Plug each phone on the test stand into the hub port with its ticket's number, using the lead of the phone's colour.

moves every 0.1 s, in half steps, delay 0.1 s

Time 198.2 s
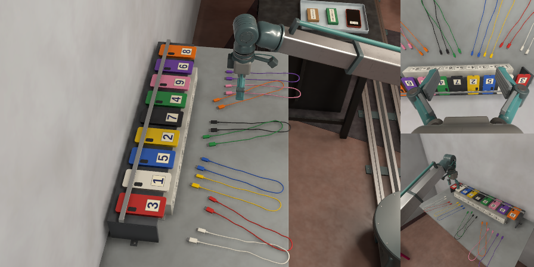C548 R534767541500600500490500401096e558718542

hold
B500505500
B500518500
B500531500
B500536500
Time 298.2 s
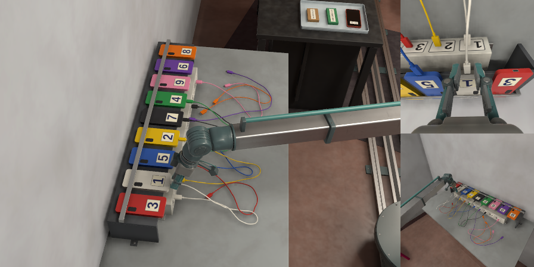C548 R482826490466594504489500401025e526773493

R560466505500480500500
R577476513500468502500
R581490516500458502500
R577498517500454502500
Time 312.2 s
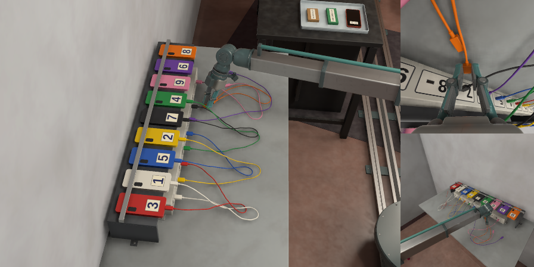C548 R509849608469593479555500417015e550795611

R501492522500542500500
R501492520500542500500
R501492520500542500500
R501490520500542500500
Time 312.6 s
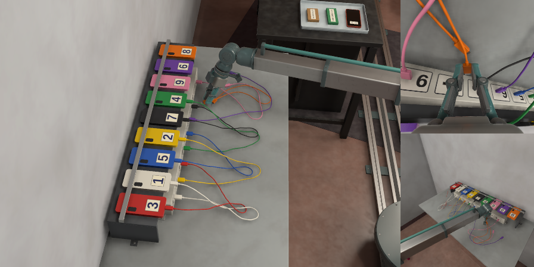C548 R509848612464593488532500405015e553794610

R497490522500542500500
R493490520500542500500
R487490521500540500500
R477490517502532500500
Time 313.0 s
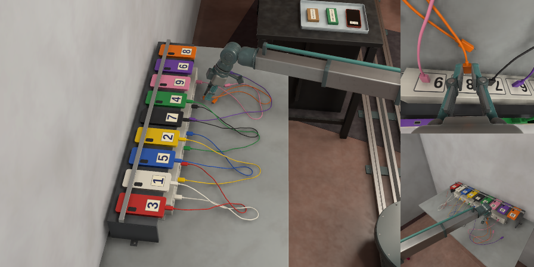C548 R508846615462593497507500400015e553792609

R469490513502524500500
R474494507500514500500
hold
hold
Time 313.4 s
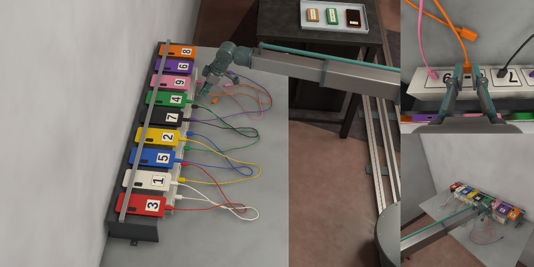C548 R504845618463593504490500400015e549791607

hold
R494500498
R488500499
R484500501
R484500501
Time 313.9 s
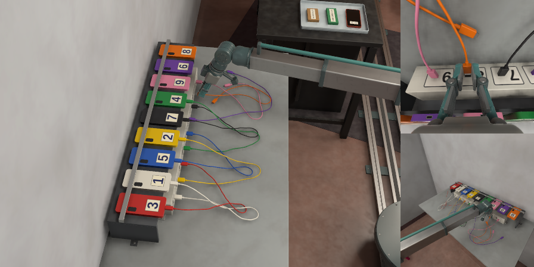C548 R503844618462593504489500401015e548791607

R482500503
R478500501
R472500503
R468500503
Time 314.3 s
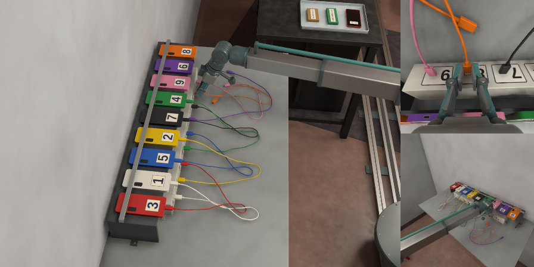C548 R501844618463593504490500401015e545791608

R470500503
hold
R490502500
R500502500
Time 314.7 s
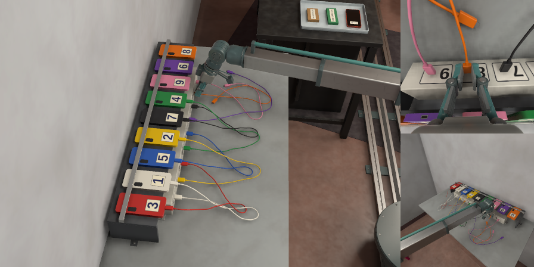C548 R499844618465594503489500401015e542790608

R502502500
R502500500
hold
hold
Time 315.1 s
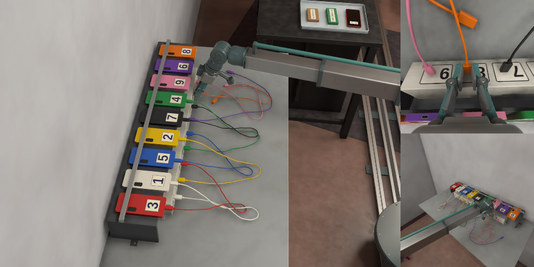C548 R499845618462593504489500401015e544791608

hold
hold
R504500498
hold
hold
R504500498500500500510
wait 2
R502498500500500498500
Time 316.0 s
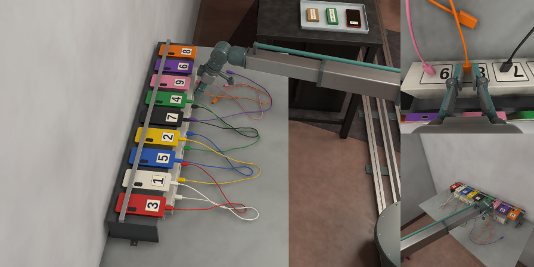C548 R499845618462592504489500401016e545791608

hold
hold
R506492500
R518476501500498500500
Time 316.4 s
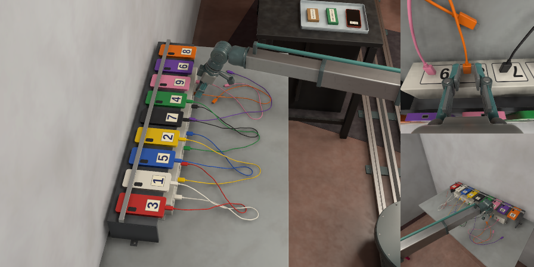C548 R500844618463593504489500401025e544791608

R537464512500490500500
R556464534500478500500
R566476551500468498500
R567486559500462496500
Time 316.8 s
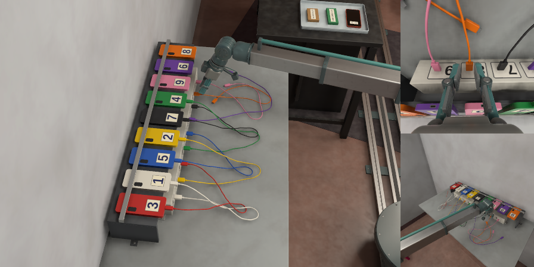C548 R505839620463593502495500400025e550786610

R565492559500460496500
R563496559500458496500
R565498563500458498500
R567500567500458498500
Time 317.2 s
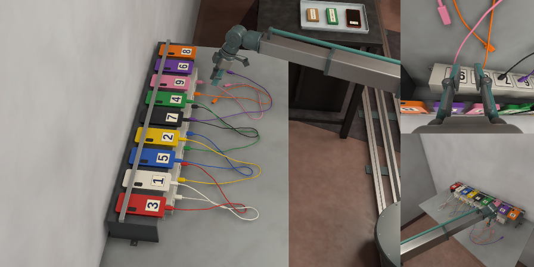C548 R517838631465593493519500402025e559784624

R565500565502466498500
R557500555502478498500
R540500538
hold
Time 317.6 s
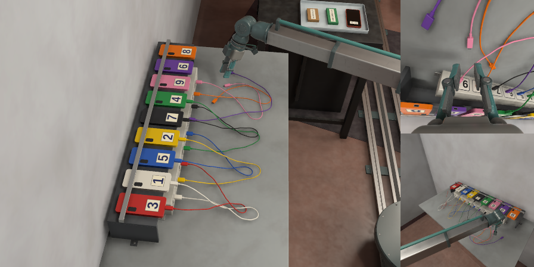C548 R528837642468594487539500408025e568784637

hold
hold
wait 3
R498500502
hold
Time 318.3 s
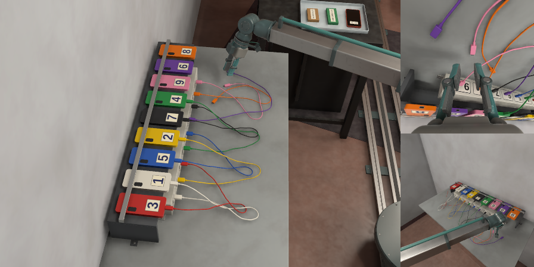C548 R530838644469594487540500408025e570784639

hold
hold
R494520490500504500493
R487540483500508500500
R483558475500512500500
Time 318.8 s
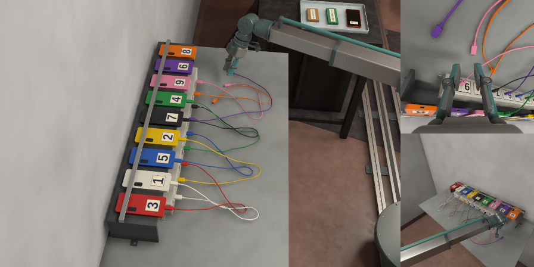C548 R530838644469594487540500408025e570784639

R483558477500512500500
R489552482500510500500
R496540490500506500500
R504528498500504500500
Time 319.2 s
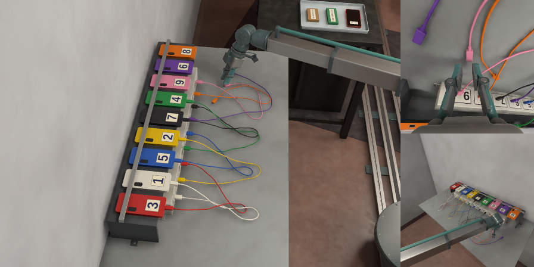C548 R527848640468594489533500406018e568793635

R512520501
R520510505
R524504507
R518500505
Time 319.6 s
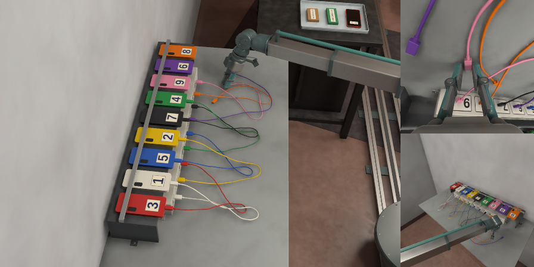C548 R529852640468594489532500405018e569797634

hold
hold
R500500500500500500482
hold
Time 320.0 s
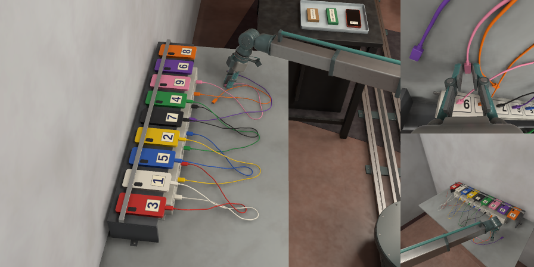C548 R531852641468594489532500405018e571797635

hold
hold
hold
hold
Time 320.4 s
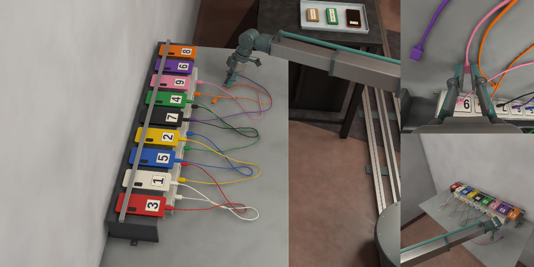C548 R531852641468594489532500405012e571797635

R500468500500502500500
R500436500500506500500
R494408496500512500500
R487404489500516500500
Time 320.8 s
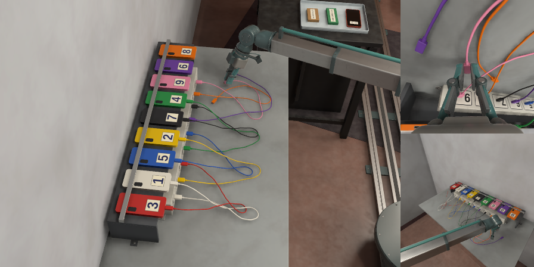C548 R531845641467594490530500405012e572793634

R475410479500520500500
R464422468500522500500
R452440456500524500500
R437456445500526500500
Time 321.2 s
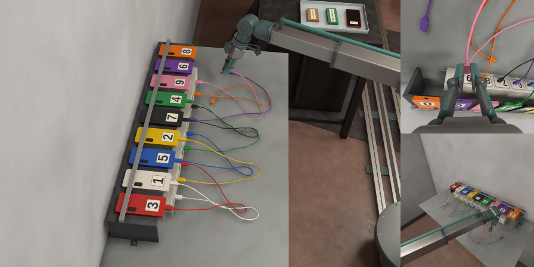C548 R526830637466594494518500402012e569778630

R423474433500528500500
R412488422500530500500
R406496416500530500500
R408498416500526500500
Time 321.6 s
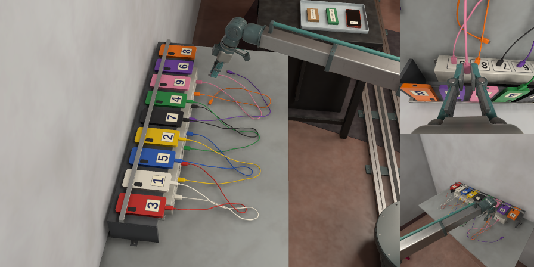C548 R513826625466594500501500400012e557773617

R421500430500518502500
R439500445500510502500
R467500469
R485500487498502500500
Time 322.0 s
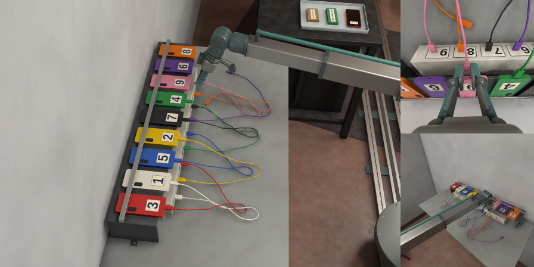C548 R500826613466594504490501401012e544773604

hold
R500500500
hold
hold
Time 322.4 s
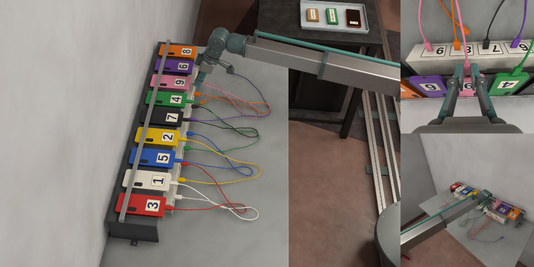C548 R499826612466594503489500401012e542773603

hold
hold
hold
hold
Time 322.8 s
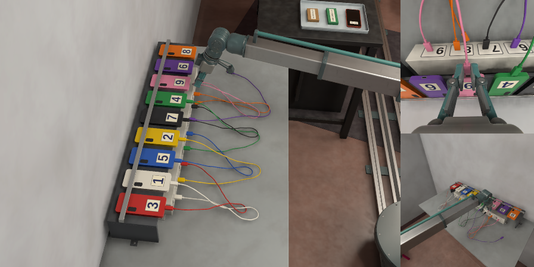C548 R499826612466594503489500401012e542773603

R494500500
R488502499
R484502499
R482502501
R482500501
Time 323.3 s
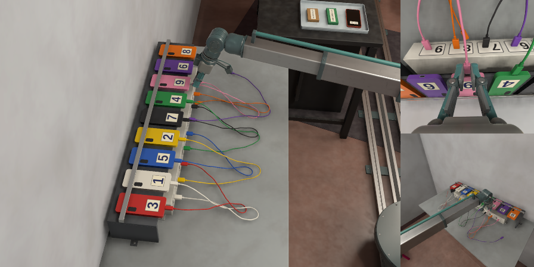C548 R497826612466594503489500401012e540773602

R478500503
R474500503
R470500503
R472500503
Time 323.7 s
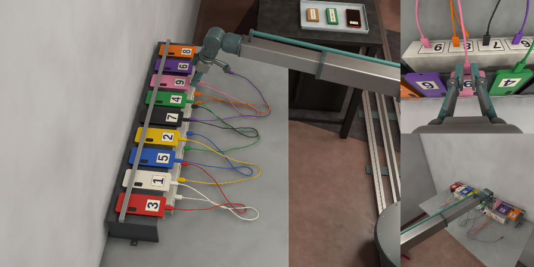C548 R495826612468595503489500401012e537773603

R480500501
R490500500
R500500500
R502500500
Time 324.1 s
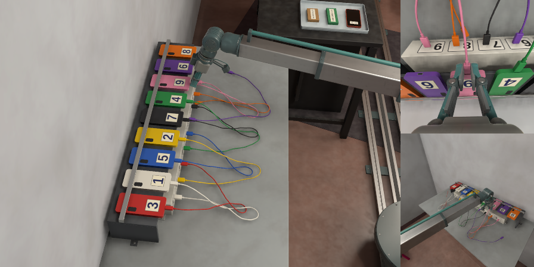C548 R495826612468595503489500401012e536773603

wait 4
R502500498
hold
hold
R502500498500500500513
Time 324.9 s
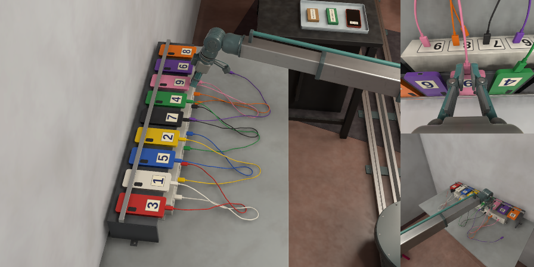C548 R495826612466594504489500401012e538773603

hold
hold
hold
hold
hold
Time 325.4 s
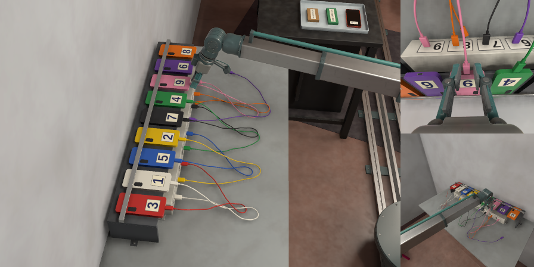C548 R495826612466594504489500401025e538773602

R508492502
R520476501
R541468512500496498500
R563470529502490494500
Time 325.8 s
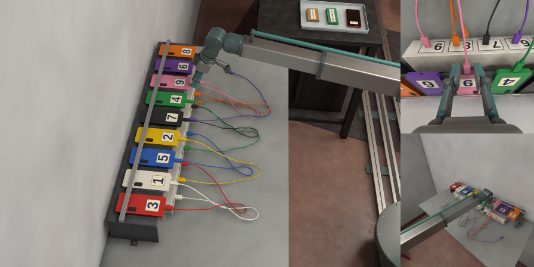C548 R496824612466594504489500401025e540772603

R582482550502484492500
R595492564501480488500
R599496568501476486500
R601498569501474484500
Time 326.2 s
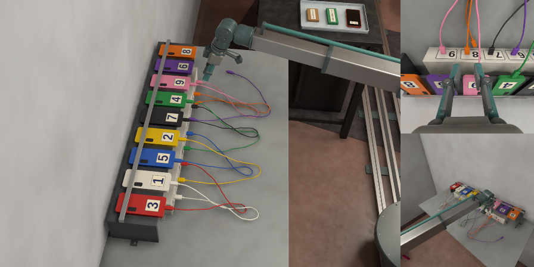C548 R509820619470595502497501400025e550768610

R597504568499474486500
R591510566499474486500
R581520558501476488500
R570532549501480488500
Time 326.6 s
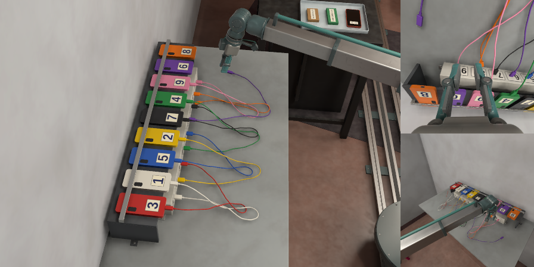C548 R527821631478598498513501401025e562767622

R558546539502484490500
R544560532502486492500
R529566523502490494500
R517562513500494496500
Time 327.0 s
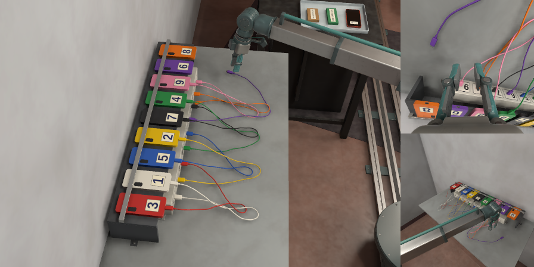C548 R537828639484599496524500403025e569773630

R508548506500496498500
hold
hold
hold
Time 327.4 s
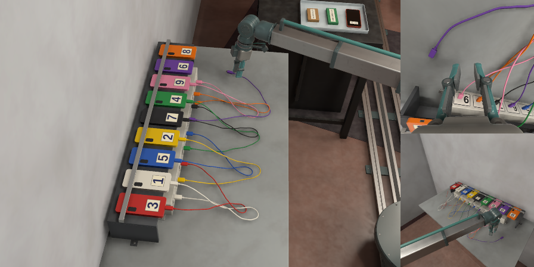C548 R540837641486599496528500404025e570781631

hold
hold
hold
R498502500
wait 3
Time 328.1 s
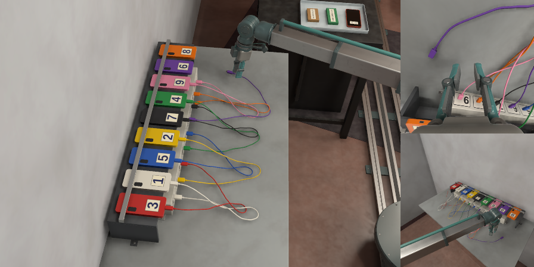C548 R539837641486599496528500404025e570781631

hold
R473500481500510500500
R446500464500522500500
R424500449500532502500
R418502448500540504500
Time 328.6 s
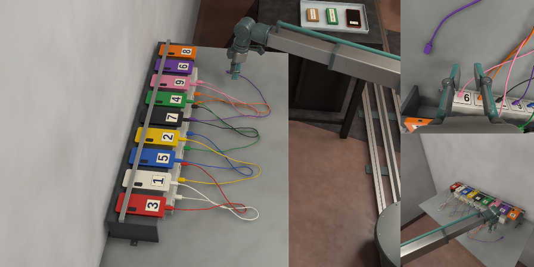C548 R534837637486599497520500402025e566781629

R413504444500544504500
R411510444500542504500
R424520451500530504500
R444528464500518502500
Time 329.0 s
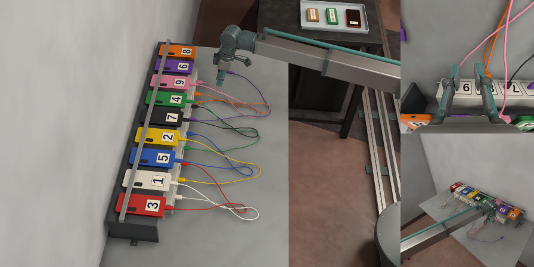C548 R519838627484599501495500400025e553782618

R471522479
hold
R496502498
hold
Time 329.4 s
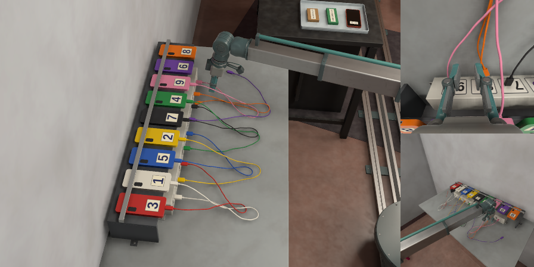C548 R513842624483599502490500401025e546785614

hold
R500522496500496496488
R502542494498492492500
R502554494498492492500
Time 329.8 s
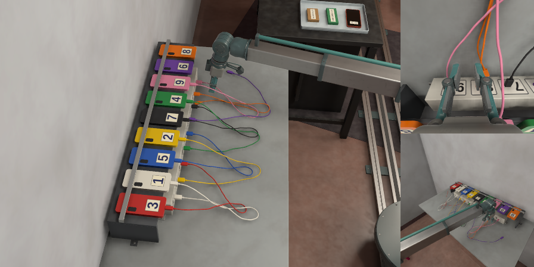C548 R513844623484599502491500400021e546786614

R500552496500494494500
R502534498
R502516498500498498500
R506504490
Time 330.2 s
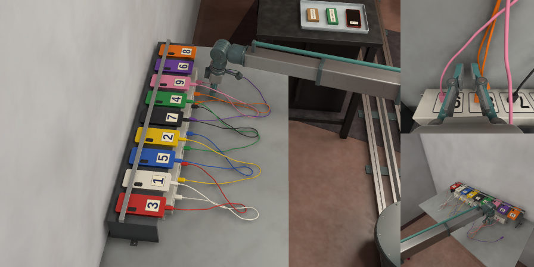C548 R513852623488599501494500400013e544793614

R511500481
R515500473
R517500473
R511502481
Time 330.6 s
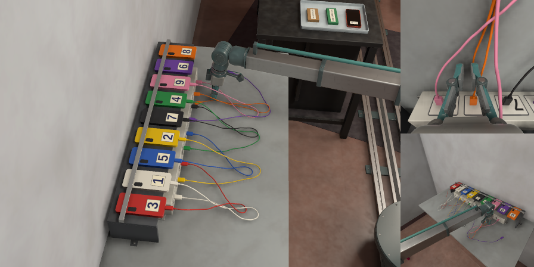C548 R515852619488599501495500400013e545794611

R506506490
R502508498
R500508500
hold
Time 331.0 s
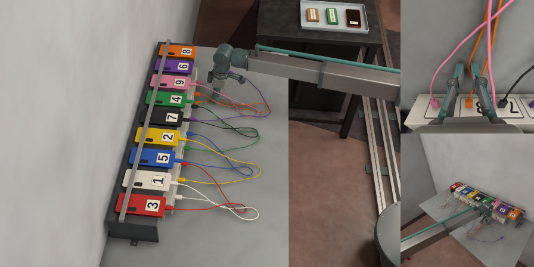C548 R516853618488599501495500400013e547794609

R500502500500500500487
hold
hold
hold
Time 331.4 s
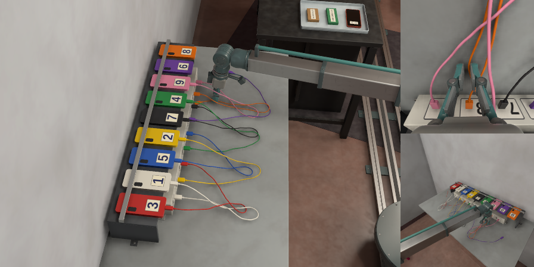C548 R516853618488599501495500400008e547795609

hold
hold
hold
hold
R503496514500496500500
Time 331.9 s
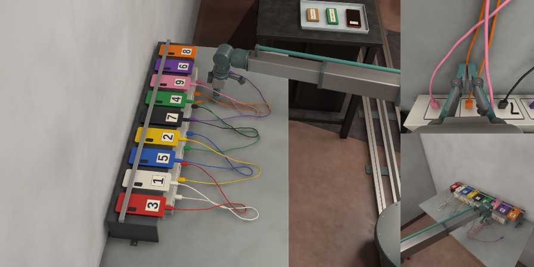C548 R516853618488599501495500400002e547795609

R507492530500492500500
R512492547500488500500
R515496555500484500500
R515498559500480500500
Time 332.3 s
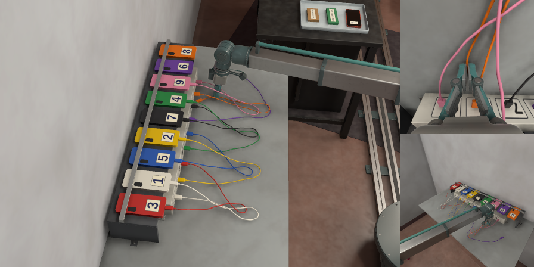C548 R518852623488599500500500400002e548794613

R515500563500480500500
R515500563500480500500
R515500561500480500500
R512504553500484500500
